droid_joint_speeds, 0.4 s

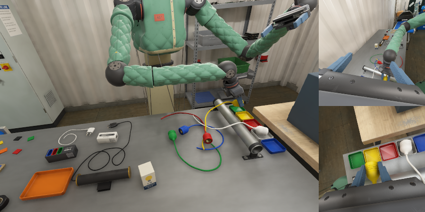R joints 62 18 -84 96 -117 62 -1, 716 198 108, 10 45 -89, 98 -22 0, 35. L joints 26 41 -2 114 99 -75 121, 736 292 448, 32 -89 -33, -91 -19 -38, 110. Torso joints 864. Camera 1271 -372 571, -81 20 -54, 29 95 -8

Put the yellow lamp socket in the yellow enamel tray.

[-0.01, -0.01, -0.01, -0.02, -0.01, -0.01, -0.01, 0.74, 0.00, 0.00, 0.00, 0.00, 0.00, 0.00, 0.00, 0.00, 0.000]
